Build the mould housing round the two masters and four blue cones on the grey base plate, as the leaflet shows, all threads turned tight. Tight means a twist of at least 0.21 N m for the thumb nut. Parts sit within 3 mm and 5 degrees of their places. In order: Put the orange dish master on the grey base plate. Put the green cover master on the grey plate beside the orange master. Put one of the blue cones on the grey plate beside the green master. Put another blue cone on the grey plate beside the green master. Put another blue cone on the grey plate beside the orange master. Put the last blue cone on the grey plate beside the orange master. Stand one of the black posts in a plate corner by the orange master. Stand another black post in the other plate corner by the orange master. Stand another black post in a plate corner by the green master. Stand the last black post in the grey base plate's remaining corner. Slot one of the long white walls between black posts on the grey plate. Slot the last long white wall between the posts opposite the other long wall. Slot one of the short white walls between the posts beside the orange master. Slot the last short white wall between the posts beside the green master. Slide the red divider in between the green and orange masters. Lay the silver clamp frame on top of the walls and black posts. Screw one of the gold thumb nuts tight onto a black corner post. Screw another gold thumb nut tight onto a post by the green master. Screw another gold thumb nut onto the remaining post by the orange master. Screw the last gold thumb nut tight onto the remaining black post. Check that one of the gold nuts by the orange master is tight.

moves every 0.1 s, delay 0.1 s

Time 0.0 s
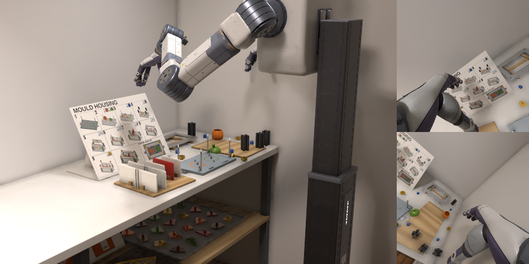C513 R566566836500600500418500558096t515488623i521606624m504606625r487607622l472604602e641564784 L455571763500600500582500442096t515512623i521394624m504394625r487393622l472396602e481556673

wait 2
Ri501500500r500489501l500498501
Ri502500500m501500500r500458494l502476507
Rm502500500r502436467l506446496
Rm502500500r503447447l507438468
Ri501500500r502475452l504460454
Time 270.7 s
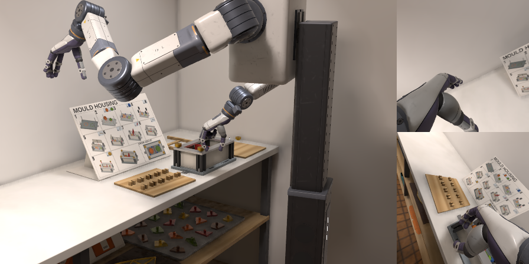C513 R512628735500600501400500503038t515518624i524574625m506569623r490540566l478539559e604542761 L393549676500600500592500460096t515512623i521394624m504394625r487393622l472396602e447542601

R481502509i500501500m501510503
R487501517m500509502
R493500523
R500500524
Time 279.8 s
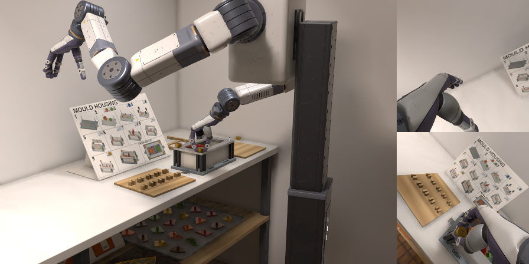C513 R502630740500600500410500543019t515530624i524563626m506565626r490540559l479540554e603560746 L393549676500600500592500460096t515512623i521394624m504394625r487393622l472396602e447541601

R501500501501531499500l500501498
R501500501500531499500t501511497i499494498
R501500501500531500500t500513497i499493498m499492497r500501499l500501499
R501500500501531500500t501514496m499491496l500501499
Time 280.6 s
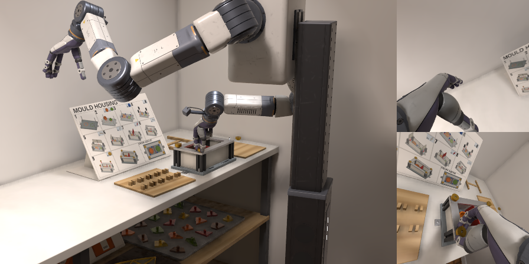C513 R501630740500600500478500598019t516530624i524563626m506565625r490542556l478542551e591581711 L393549676500600500592500460096t515512623i521394624m504394625r487393622l472396602e447541601

R502500500500529500500e474511487
R502500500500518500500
R502500499500507499500
R502500499
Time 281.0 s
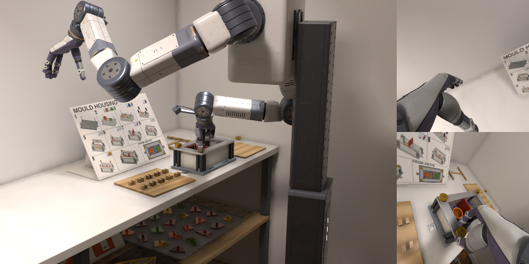C513 R501630740500600500506500600019t515530624i524563625m507565626r490542556l478542551e584584707 L393549676500600500592500460096t515512623i521394624m504394625r487393622l472396602e447542601

hold
R502500499500500500500t502518494i498490497m499489496r500501500e500499505
R502500499500506500500t504528489i497485495m499484493e495500506
R502500499500513499500t504531487i497484494m499482492e488502505
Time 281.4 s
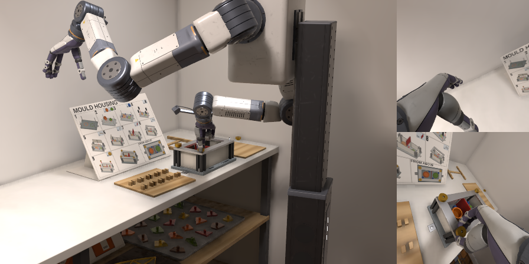C513 R501630740500600500510500600018t515530624i524562625m507565626r490543556l478542551e583584708 L393549676500600500592500460096t515512623i521394624m504394625r487393622l472396602e447542601

R502500499500517499500t505532487i497483494m499481492
R502500499500517500500
R502500499500517500500
R502500499499517499500t506532486e483503491
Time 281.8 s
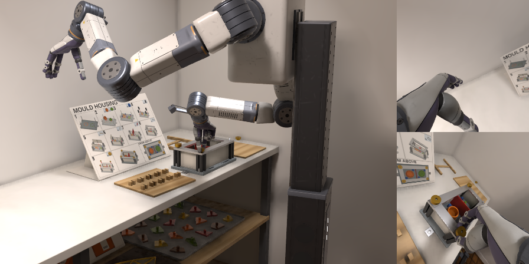C513 R501630740500600501534499594017t514531624i525561625m509565626r490543556l478542551e576586705 L393549676500600500592500460096t515512623i521394624m504394625r487393622l472396602e447542601

R502500499499517499500
R502500499499516500500
R502500498500510500500
Rt509532486m496480491
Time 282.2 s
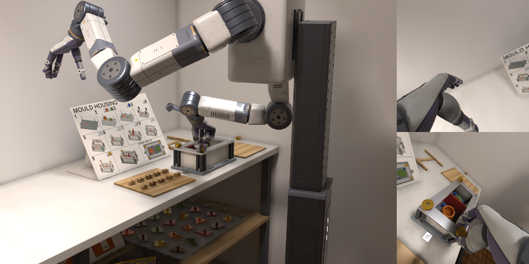C513 R501630741500600500553500585017t513531624i525561625m509566626r490543556l478542551e570587701 L393549677500600500592500460096t515512623i521394624m504394625r487393622l472396602e447541601

hold
hold
R502500499499505500500
R501500499499510500500i495482493m502484492
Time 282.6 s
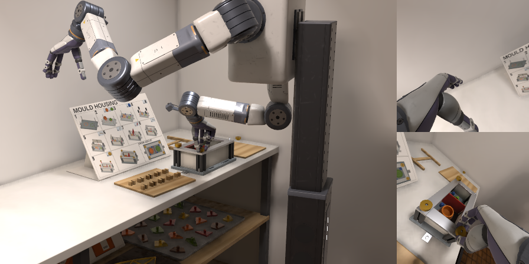C513 R502630740500600500555500583016t515531624i526562625m504562625r490543556l478542551e569587701 L393549676500600500592500460096t515512623i521394624m504394625r487393622l472396602e447541601

R501500499500508499500
hold
hold
hold
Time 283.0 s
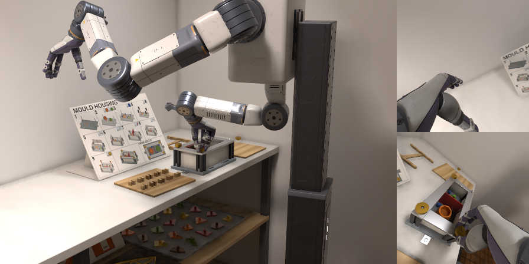C513 R502630740501600501561499579017t515531624i526562626m507563625r490543556l478542551e567587699 L393549676500600500592500460096t515512623i521394624m504394625r487393622l472396602e447541601

Rt504517495i497490497m499492497
R500499500t499500500i500499500m499500500
Rt500498500i500502500m500502500
Rt500496500i500504500m501504500
Rt501492499i500509499m501509499r500499502l500499501
Rt501492500i499509499m500509500r500500504l501498505
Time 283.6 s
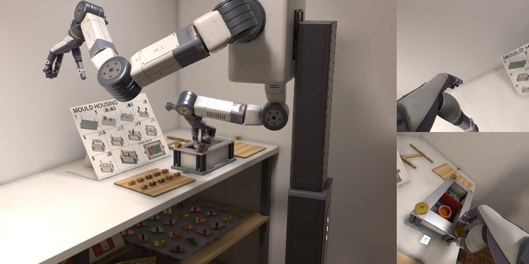C513 R502629740501600500561499579024t515527624i527566626m507566626r490543556l478542551e567587700 L393549676500600500592500460096t515512623i521394624m504394625r487393622l472396602e447541601

Rt500495500i497506499m500505500r500499504l500498503
Rt500499500i497501500m499500500r500497504l501498506
Rt500501500r500498504
Rm500499500r500498504l501499504
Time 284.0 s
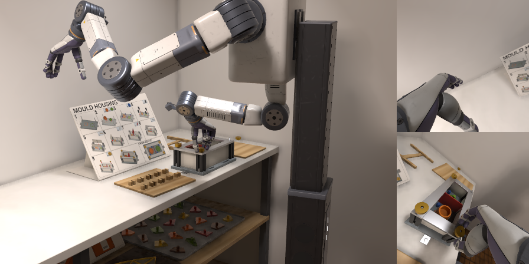C513 R502629740501600500561499579036t515521624i524573625m506572625r490540561l478539556e567587700 L393549676500600500592500460096t515512623i521394624m504394625r487393622l472396602e447541601

R500500500500495501500i500499500r500500502
R500500500500486500500r500500502
R500500500500475500500l500500501
R500500500499464500500r500500502e537494527
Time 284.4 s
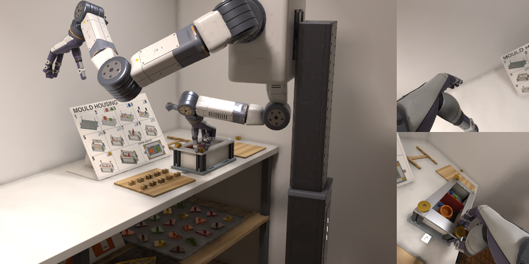C513 R502629740500600500550499587035t515522624i524571625m507572625r490540565l479539559e572587703 L393549676500600500592500460096t515512623i521394624m504394625r487393622l472396602e447541601

R501500500500458500500
R501500500500455500500
R500500500499454500500e542477546
R499500500499453501500
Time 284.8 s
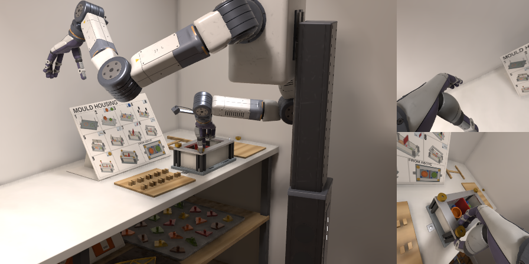C513 R502629740501600500492500600035t515522624i524571625m507572625r490540566l479539560e589581719 L393549676500600500591500460096t515512623i521394624m504394625r487393622l472396602e447541601

R499501500499454501500
R500501499500455501500e525463556
R500500500500462500500
R500499500499471500500
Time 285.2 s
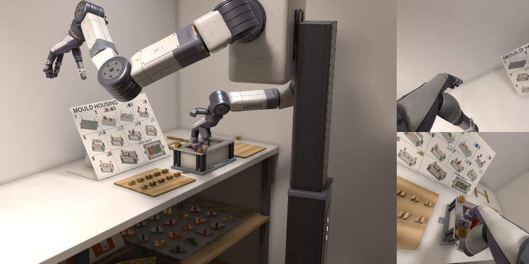C513 R502630740501600501433500575035t515522624i524571625m507572625r490540566l479539560e600567740 L393549676500600500592500460096t515512623i521394624m504394625r487393622l472396602e447542601

R499499500499483501500
R500500500499492501500
hold
R500500501500500500500
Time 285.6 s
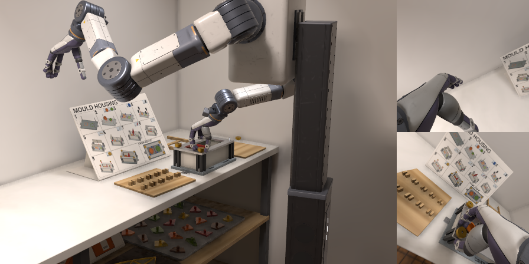C513 R502630740500600500419500558035t515522624i524571625m507572625r490540566l479539560e601562746 L393549676500600500592500460096t515512623i521394624m504394625r487393622l472396602e447542601

hold
hold
hold
Rt500505500i500495500m500495500
hold
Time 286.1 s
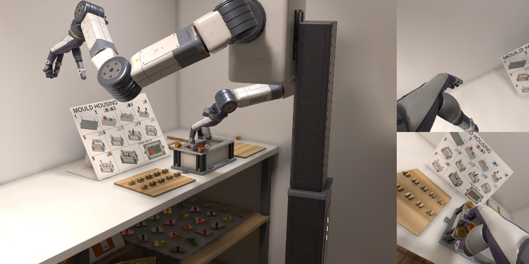C513 R502630740500600500419500559033t515523624i524571625m507571625r490540566l479539560e601562746 L393549676500600500592500460096t515512623i521394624m504394625r487393622l472396602e447542601

Ri500495500m500495500
Rt500504500i500495500m500495500
Rt500504500i500495500m500495500
Ri500495500m500500499
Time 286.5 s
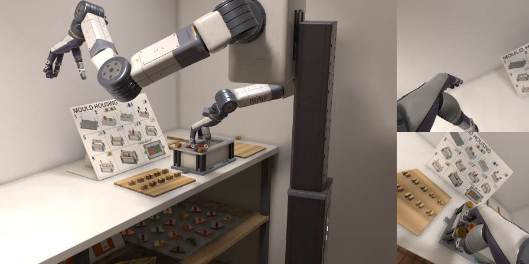C513 R501630740500600500419500559022t515527624i524564625m507566626r490540566l479539560e601562746 L393549676500600500592500460096t515512623i521394624m504394625r487393622l472396602e447542601

Rt500499500i500495500
Rt500503499i499499500m500497499
Rt500508498i499497499m499493499r500501498l500501499
Rt501510498r500500497l501500497
R501500500500504500500t501511497i499495498m499493498
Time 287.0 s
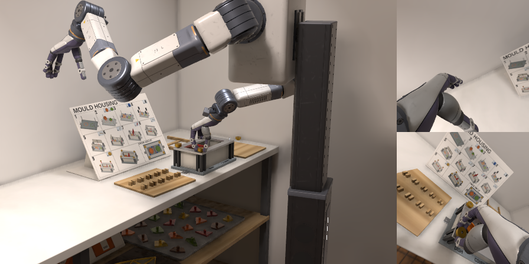C513 R501629740500600500419500559020t515528624i524562626m506565626r490540565l478539559e600562746 L393549676500600500592500460096t515512623i521394624m504394625r487393622l472396602e447542601

R501500500500512500500t501511497r500500497l501501497
R500500500500514500500t501512497i499495498m500492497r500500497l501501497
R500500500500509500500t502514497i499494498m500491497
Rt503515496i499493498m500490496r500500497l500500498
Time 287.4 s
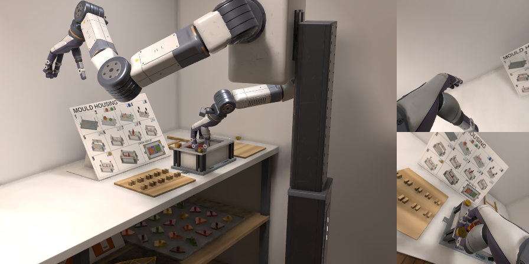C513 R501630740500600500428500569019t513529624i524562625m506566626r490540561l479540555e600566740 L393549676500600500592500460096t515512623i521394624m504394625r487393622l472396602e447542601

Rt504515496l500500498
Rr500501497l500500498
R501500501500504500500t505524491i498489496m500486494l500501498
R501500501500510500500t506531487i497485494m499482492
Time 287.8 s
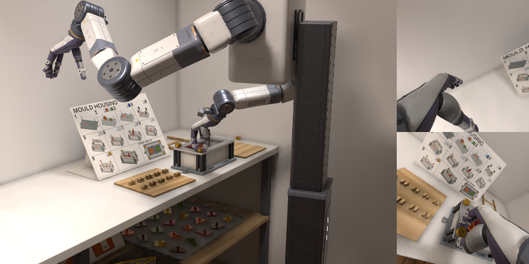C513 R501630740500600500429500570019t514529624i524561625m506565626r490540558l479540553e600567739 L393549676500600500592500460096t515512623i521394624m504394625r487393622l472396602e447542601

R502500501500515500500t506532486r500501499l500501499
R501500502500517500500t507531487l500501499e493514481
R501500502501518499500i496485494m500482492r500501499
R501499502501518499500t510530487r499501499
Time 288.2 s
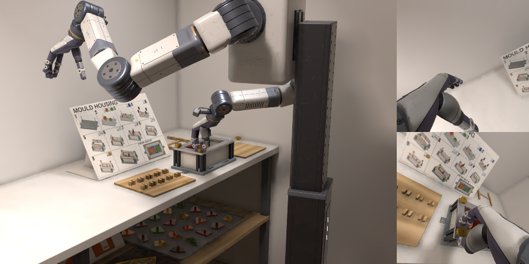C513 R501630740500600499445500583017t511531624i525561625m505565625r490541557l478541551e597573732 L393549676500600500592500460096t515512623i521394624m504394625r487393622l472396602e447542601

R501500502500518500500
R502500502500519500500
R502499502500515500500
Rt512531487i496484494r500501499
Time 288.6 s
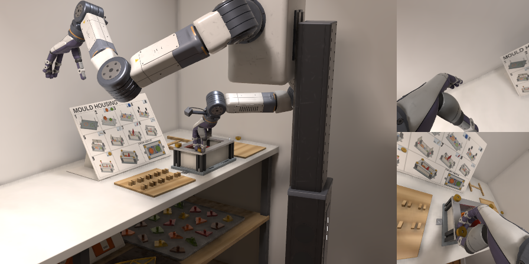C513 R501630740500600500466500594017t511531623i525561625m505565626r490542556l478542551e593578723 L393549676500600500592500460096t515512623i521394624m504394625r487393622l472396602e447542601

hold
hold
hold
R502500502501505499500t513531486i495484493
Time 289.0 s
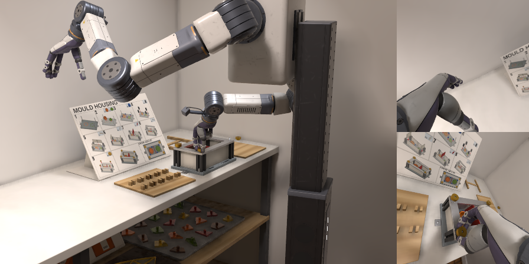C513 R501630740500600500469500595016t511531624i526560625m505565625r490543556l478542551e593578723 L393549676500600500592500460096t515512623i521394624m504394625r487393622l472396602e447542601

R502500502501508499500
R502500502500510500500e493504493
R503500502500510500500
R503500502500507500500t514531486
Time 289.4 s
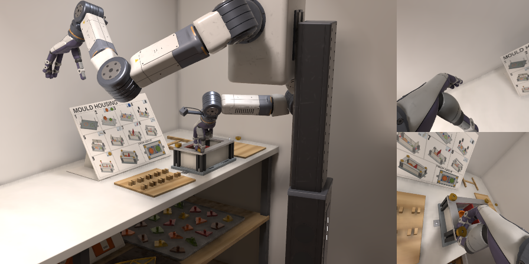C513 R501630740500600500478500598017t511531624i526560625m505565625r490543556l478542551e591580720 L393549676500600500592500460096t515512623i521394624m504394625r487393622l472396602e447541601

hold
R503500502500502499500t515532486i495483493
hold
Rt506530487i495482493m500479491
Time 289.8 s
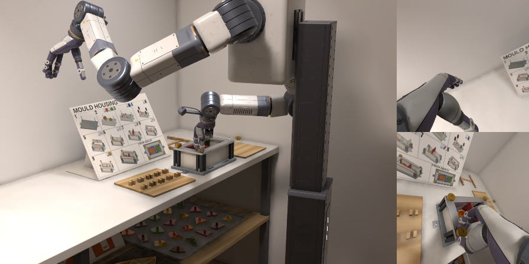C513 R501630740500600500482500598012t523534623i525558624m505565625r490543556l478542551e590580719 L393549676500600500592500460096t515512623i521394624m504394625r487393622l472396602e447542601

R505500501500502499500t494525489i496487495m500481492
R506499497500506500500t490512495i497487495m500484493
R506499495500510500500t490512495i497486495m500485494
R506500495500513499500m500485493
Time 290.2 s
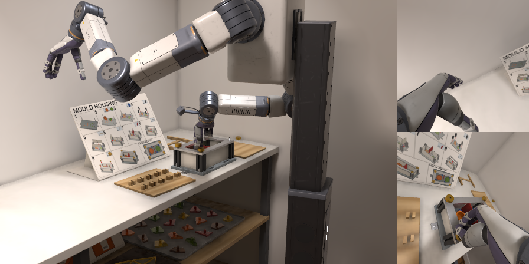C513 R501630742499600500488499599000t529551617i524557624m505559624r490543556l478542551e588581717 L393549677500600500592500460096t515512623i521394624m504394625r487393622l472396602e447542601

R505500495499514499500t491512494i497485494m499483492
R505501494499514499500t491514493i497485494m498482491
R506501494499513499500i497485494
R506501494500509499500
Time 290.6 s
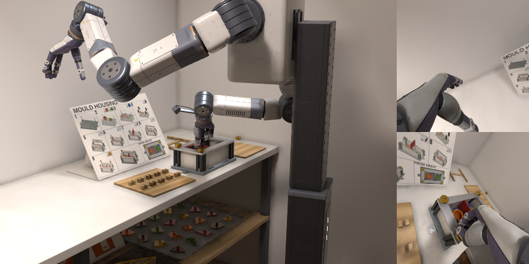C513 R501629742499600501507499600000t528551618i524555625m501559625r490543556l478542551e583584711 L392550677500600500592500460096t515512623i521394624m504394625r487393622l472396602e447541601

hold
R504502494499501499500i496484493m505485492
R504502494t490514492
Rm504485492
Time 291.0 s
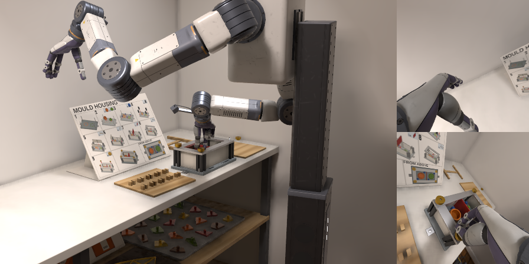C513 R501629742500600501513499599000t531552618i525555625m503556625r490543556l478542551e582584710 L393549677500600500592500460096t515512623i521394624m504394625r487393622l472396602e447542601

Rt488512494i495485494m501485493
R501497493t486506499i496489496m500488495
R501493493t485501501i497491497m498490496
R502490493t486498502i498492497m497491496
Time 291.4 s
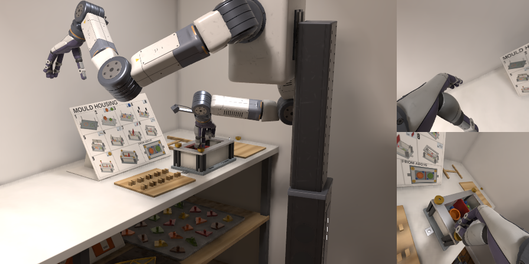C513 R502628742500600501513499599000t531552618i524556626m508558626r490543556l478542551e582584710 L393550677500600500592500460096t515512623i521394624m504394625r487393622l472396602e447542601

R502488493t486496502i498493498m498492496e500499503
R501492494t489494502i499494498m499495497
Rt490496502i500494498m500494497
Rt491496502m500500501
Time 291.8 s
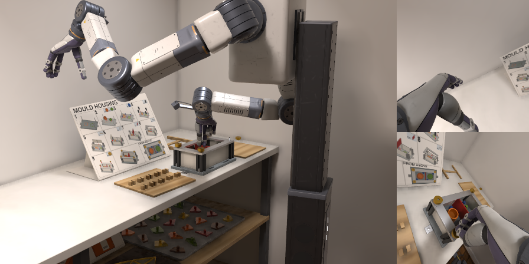C513 R503625740500600500513500599000t523546621i523556626m506552623r490543556l478542551e582584711 L393549676500600500592500460096t515512623i521394624m504394625r487393622l472396602e447541601

Rt494496503i500495500m501500503r500497510l501497509
Rt497498502m501499502
Rt498500501
Ri500497499m500498499l500500502
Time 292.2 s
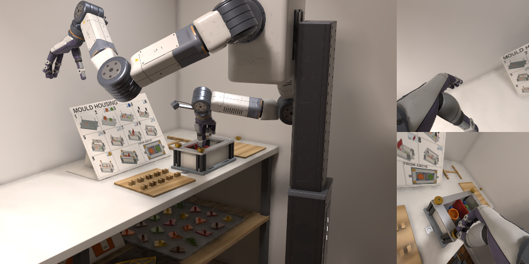C513 R502625741500600500513500599000t515541624i524552626m507551625r490540565l479539559e582584711 L393549676500600500592500460096t515512623i521394624m504394625r487393622l472396602e447541601

Rt500505498i499496498m499497498r500501499l500501498
R500499500t500504499i499497499m499497499r500500497l500500497
Rl501500497
Rr500500497l500500498
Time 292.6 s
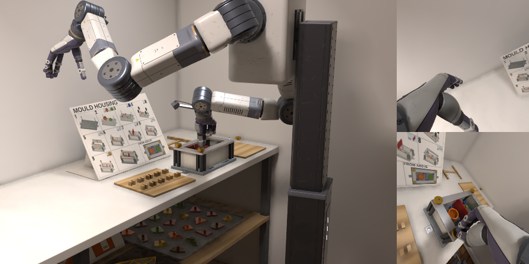C513 R502625740500600500513500599000t515541624i524551626m506550625r490540564l479539558e582584711 L393549676500600500592500460096t515512623i521394624m504394625r487393622l472396602e447541601

Rr500501498l500501498
R500500499
Rm500499499
hold
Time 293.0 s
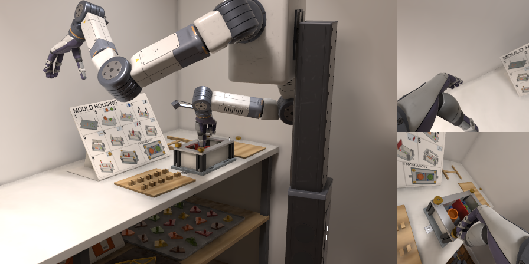C513 R502625740500600500513500599000t515541624i524551626m506550625r490541561l478540555e582584711 L393549676500600500592500460096t515512623i521394624m504394625r487393622l472396602e447541601

hold
Rm500498499
Rt500504499
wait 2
Rm500499499
Rt500498499i500503500m500504500r500500501l501500501
Rt500488500i502513500m500514500r500500502l501499502
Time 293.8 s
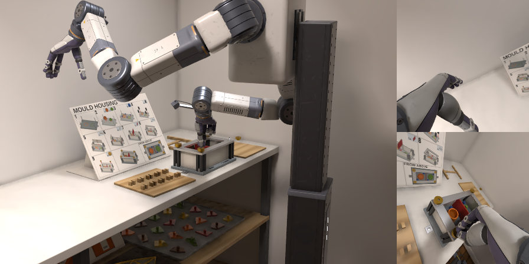C513 R502625740500600500513500599000t515541624i524551626m506551625r490541561l478540555e582584711 L393549676500600500592500460096t515512623i521394624m504394625r487393622l472396602e447541601

Rt500481500i502520501m500520501r500499503l500499504
Ri499513499m500517500r500499503l500499503
Ri499510499r500500502
Ri499504499m500503500r500500502
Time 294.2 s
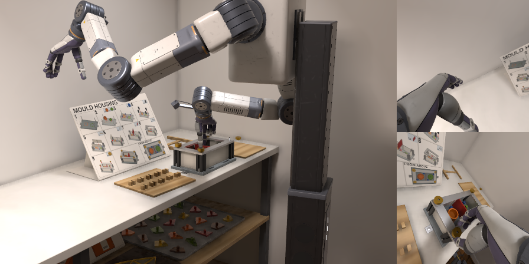C513 R502625740500600500513500599030t515524624i524568625m506570625r490540565l479539559e582584711 L393549676500600500592500460096t515512623i521394624m504394625r487393622l472396602e447541601

hold
Rr500500501
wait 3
Rt500501500i500499500m500499500
R500499500
hold
hold
